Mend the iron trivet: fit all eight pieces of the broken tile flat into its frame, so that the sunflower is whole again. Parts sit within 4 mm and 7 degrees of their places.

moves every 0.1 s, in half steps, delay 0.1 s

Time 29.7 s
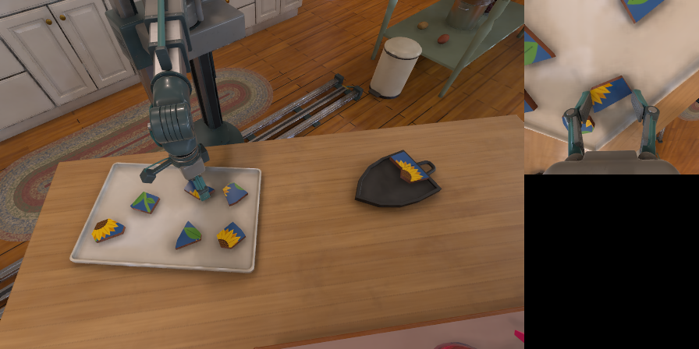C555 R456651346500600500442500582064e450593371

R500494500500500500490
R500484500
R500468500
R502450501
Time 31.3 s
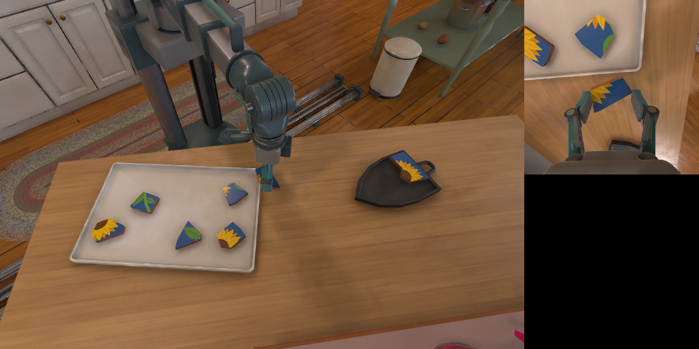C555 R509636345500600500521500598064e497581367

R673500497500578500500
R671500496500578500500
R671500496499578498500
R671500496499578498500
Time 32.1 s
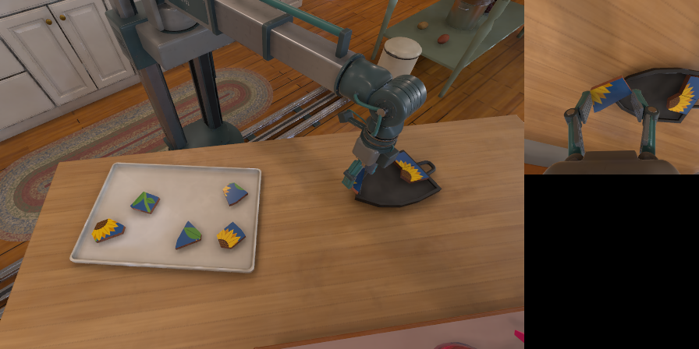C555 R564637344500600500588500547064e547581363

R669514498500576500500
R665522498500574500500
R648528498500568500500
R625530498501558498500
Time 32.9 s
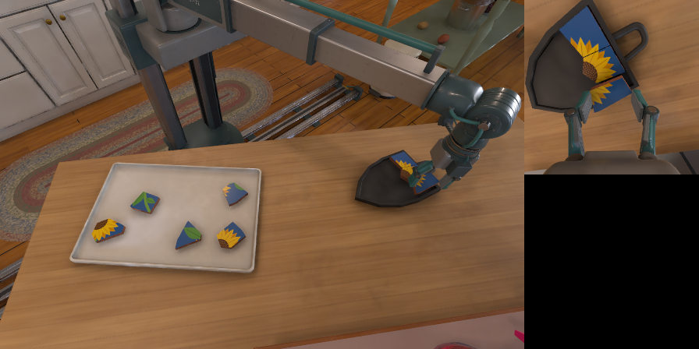C555 R602643344500600500599500489064e584587360

hold
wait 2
R502504501
R502506501
R502512501
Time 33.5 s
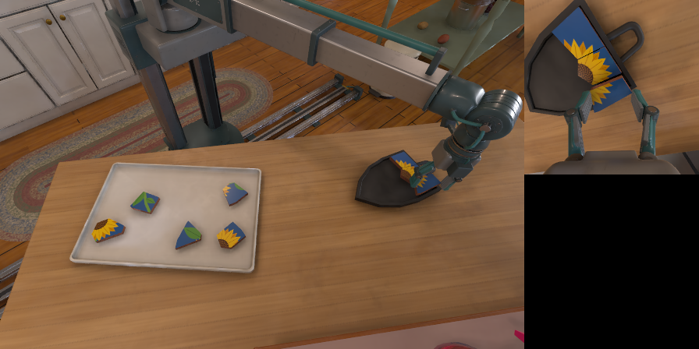C555 R603644344500600500599500488064e584587360

R500514500
R500516500
R500516500
R500514500
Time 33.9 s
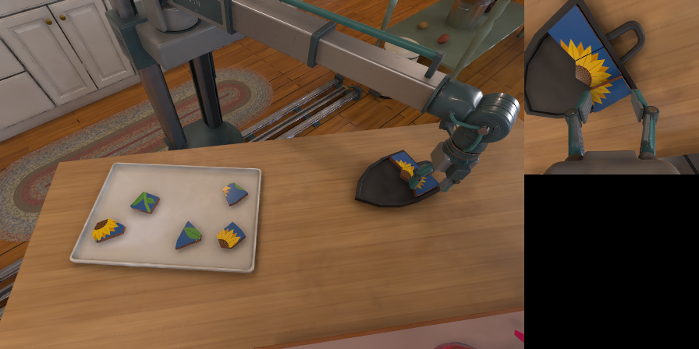C555 R603646344500600500599500488064e584589360

R500512500
hold
hold
hold
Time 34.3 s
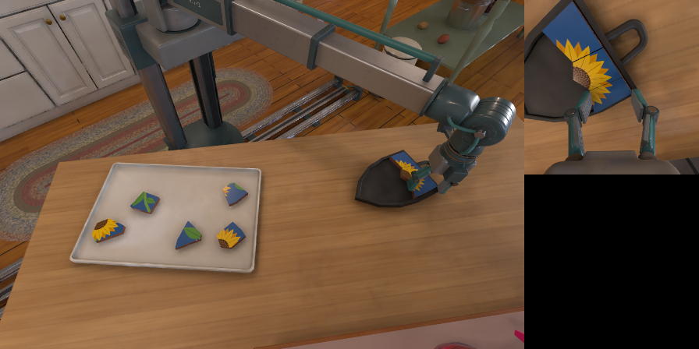C555 R603648344500600500599500488064e584591360

R500500500500500500510
R500500500500500500507
hold
hold
hold
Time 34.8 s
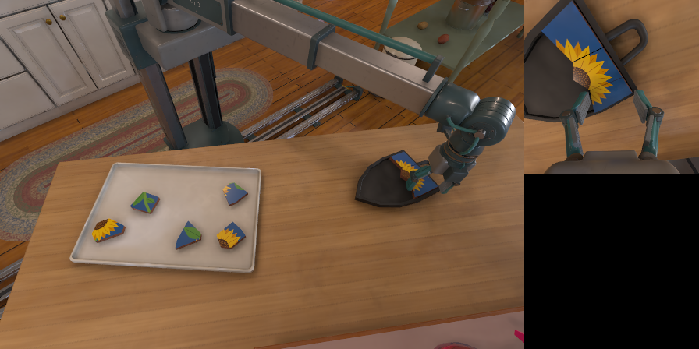C555 R603648344500600500599500488071e584591360

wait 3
R500490500
R500478500
R492456500
R481440501500496500500
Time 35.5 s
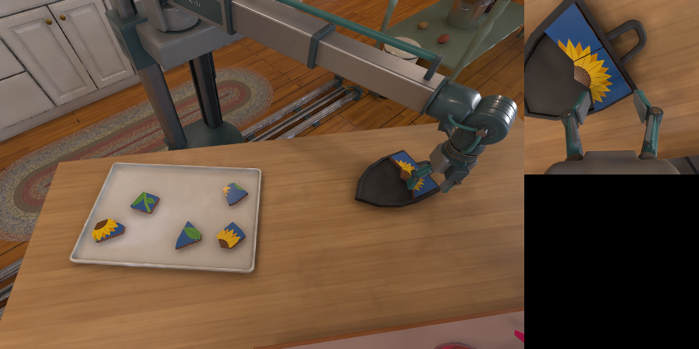C555 R603645344500600500599500488071e584588360

R455434498500490500500
R426438498500484500500
R390454494500478500500
R363470493500472500500
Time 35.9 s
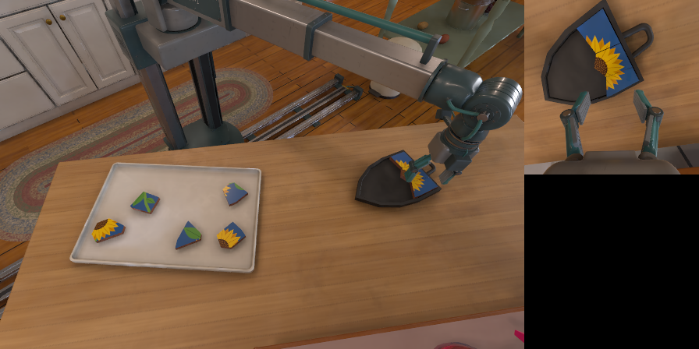C555 R596636343500600500600500493071e579581360

R344486492500468500500
R336494491500464500500
R332498492500464500500
R330500492500464500500
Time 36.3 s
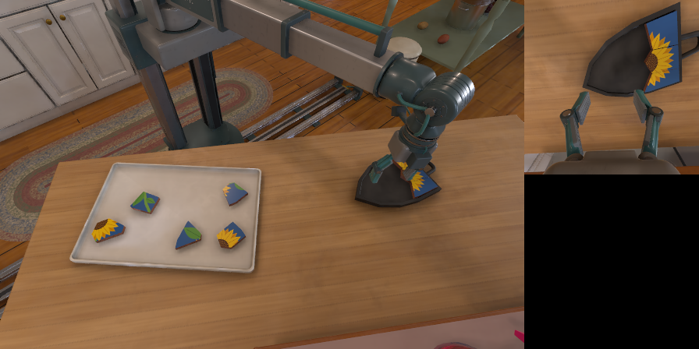C555 R571634342500600500599500511071e557578360

R332500492500464500500
R332500492500464500500
R332500492499464502500
R332500492499466502500
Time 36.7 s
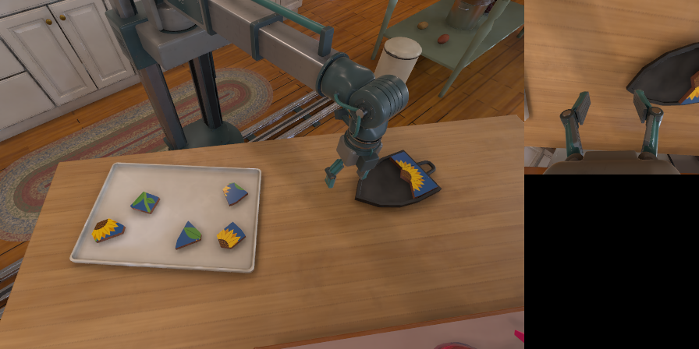C555 R544634341501600500595499531071e532578361

R332500492499466502500
R331500494500466500500
R331500494500464500500
R332500492499464502500
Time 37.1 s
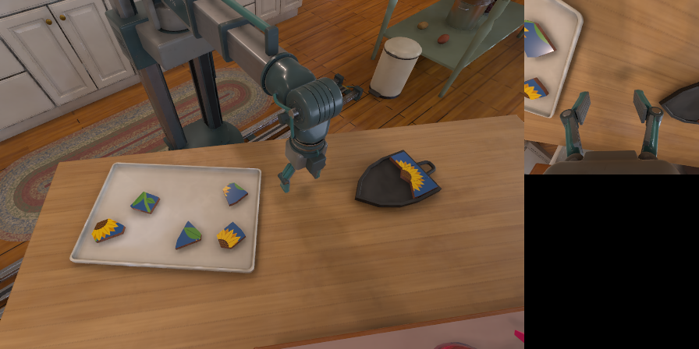C555 R517634339501600500587499548071e507578361

R332500492499464502500
R332502492499464502500
R330502492499464502500
R332500492499464502500
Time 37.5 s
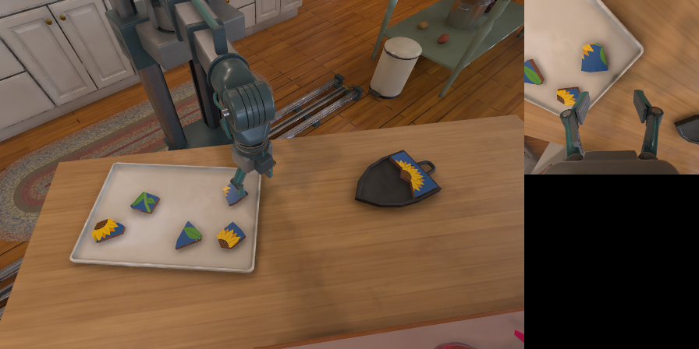C555 R487634338501600500574500567071e477579361

R332500492499464502500
R332500492499466502500
R332506492499466502500
R332514492499466502500
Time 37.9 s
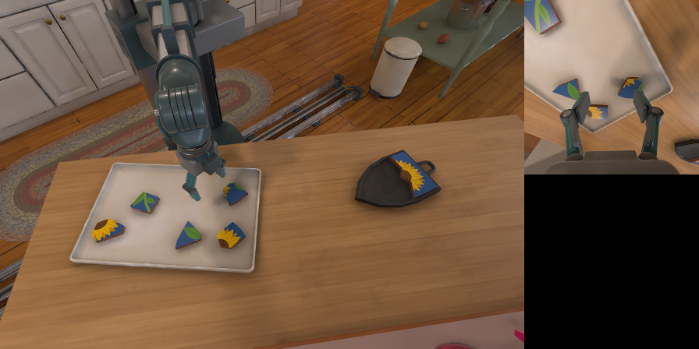C555 R460634337500600500560500580071e454579361

R336528493502466501500
R344538494502466501500
R367546494500470500500
R393546495499476502500
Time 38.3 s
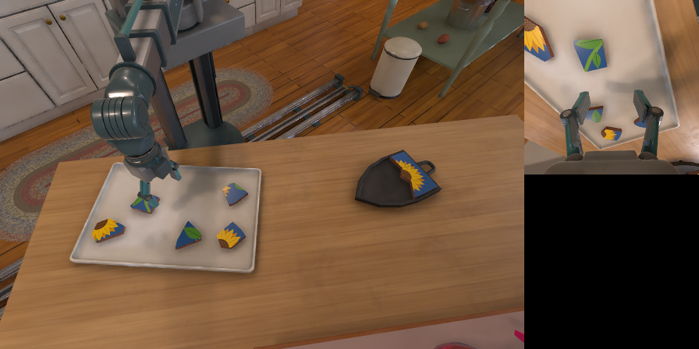C555 R437638336501600501546499589071e437582361

R428540496
R457530498499492502500
R480518498
hold
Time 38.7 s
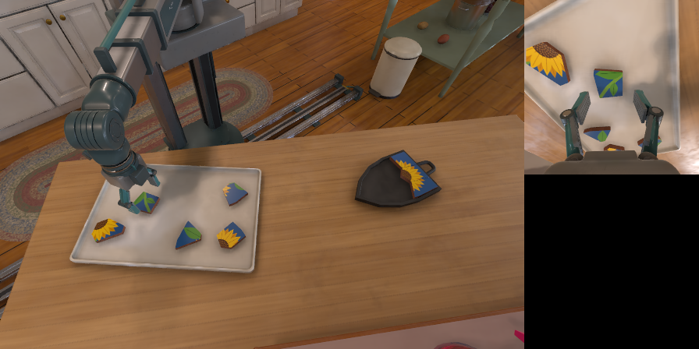C555 R425645335500600500538500593071e425588360

hold
hold
hold
R501508498500500500489
R503518497
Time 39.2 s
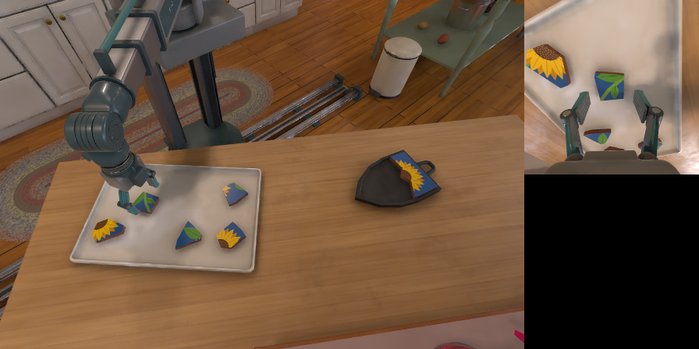C555 R425645335500600500538500593070e425588360

R503524497500498500500
R503524497
R501520498
R500514500
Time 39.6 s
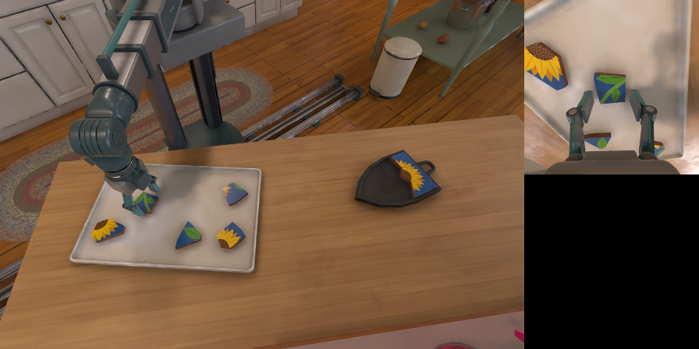C555 R425649335500600500537500593060e425591360

R500510500
hold
hold
hold
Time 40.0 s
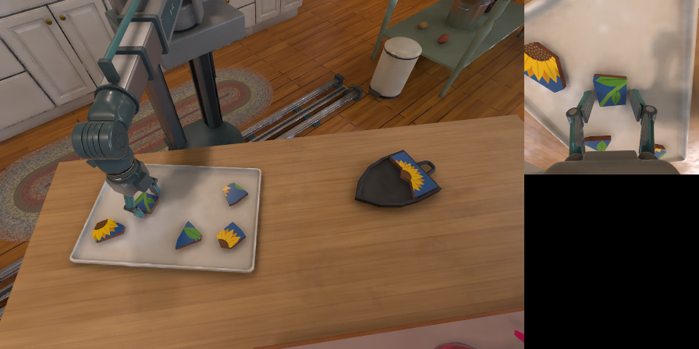C555 R425650335500600500537500593060e425592360

hold
R500500500500500500460
R500500500500500500460
R500500500500500500460
hold
R500500500500500500460
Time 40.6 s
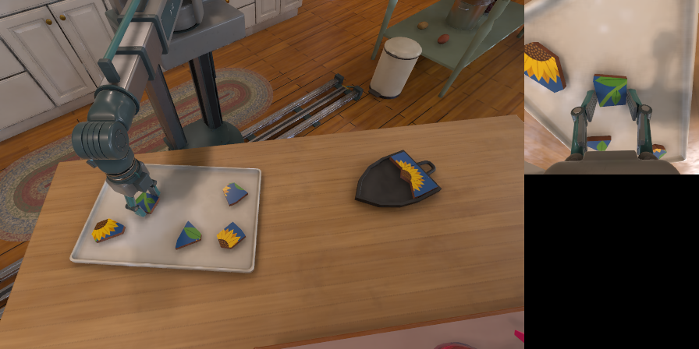C555 R425650335500600500537500593048e425592360

R500500500500500500490
R500500500500500500490
R500500500500500500490
R500494500
R500484500
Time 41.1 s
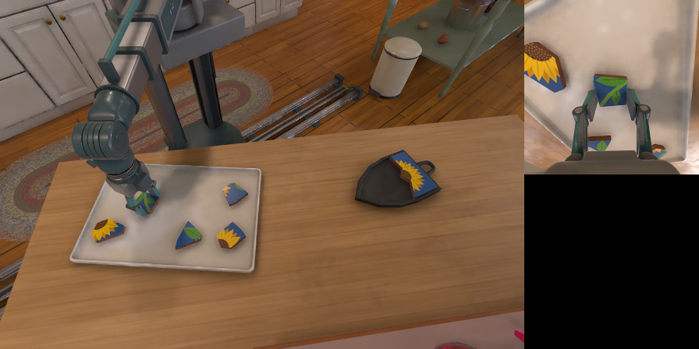C555 R425650335500600500537500593048e425592360

R500468500
R502448501500502500500
R512436501500504500500
R531432502500510500500
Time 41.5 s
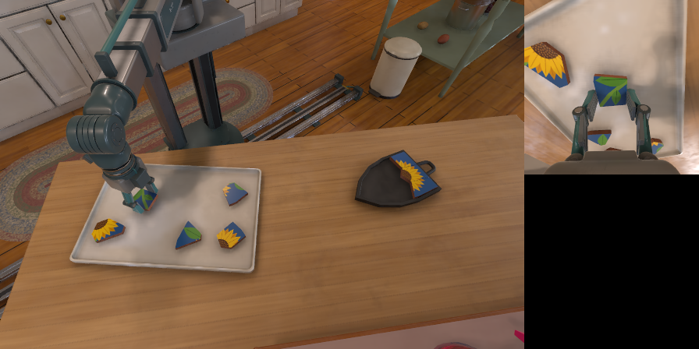C555 R425645335500600500537500593048e425589360

R560446502500520500500
R593464503500530500500
R621480505500540500500
R645490508500548500500
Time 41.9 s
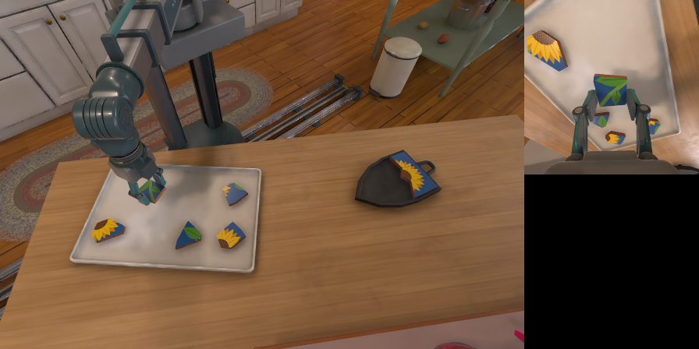C555 R435636335500600500547500588048e432581360

R657496509500552500500
R664500509501554498500
R666500509501554498500
R666500507501554498500
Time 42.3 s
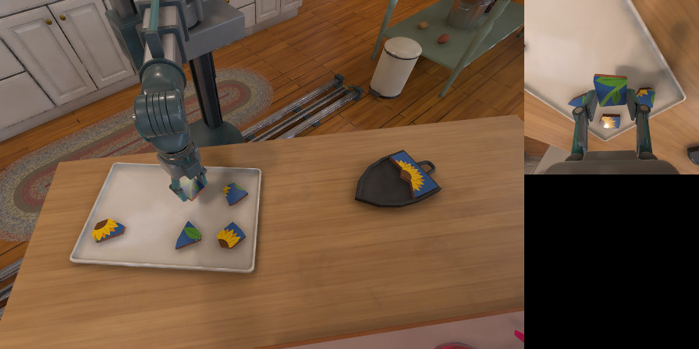C555 R460636336499600500570501571048e452580361

R666500507501554498500
R666500507501556498500
R666500509501556498500
R668500510500556500500
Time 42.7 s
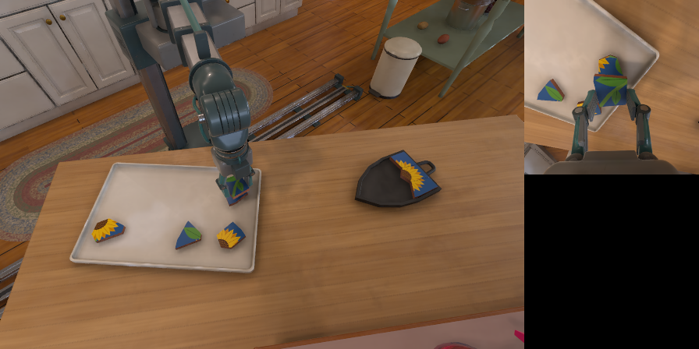C555 R490636338500600500590500543048e481580361

R668500510500554500500
R668500510500554500500
R666498509501554498500
R666498507501556498500
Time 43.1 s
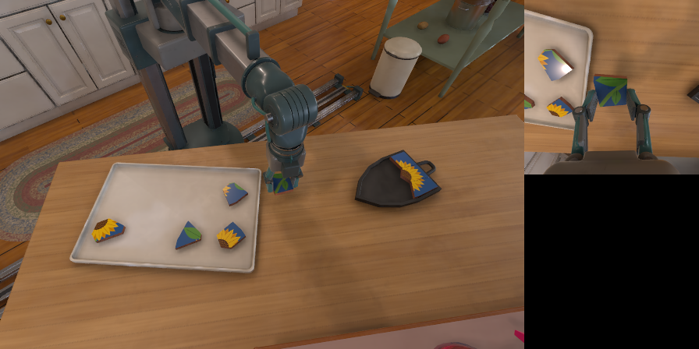C555 R513636339499600500598501518048e499580361

R666502507501556498500
R666506507500556500500
R664514509498554499500
R659522509498552499500
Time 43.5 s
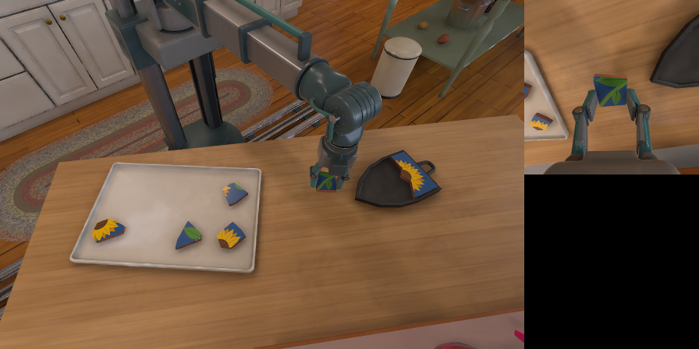C555 R540636340499600500599501488048e522580360

R645528510499546498500
R621532507501540498500
R588530504501530498500
R555524503
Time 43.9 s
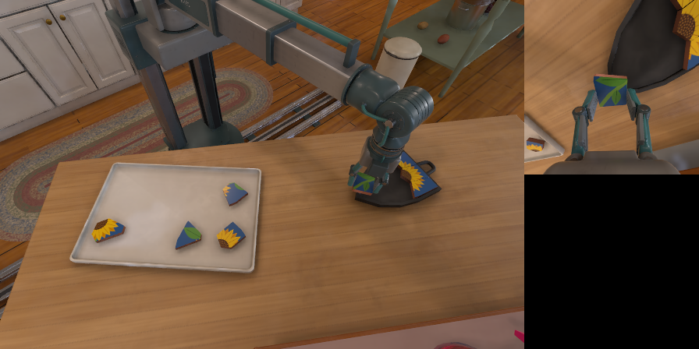C555 R562641341500600500593500463048e544584360

R529514502501510498500
R512508501
hold
hold
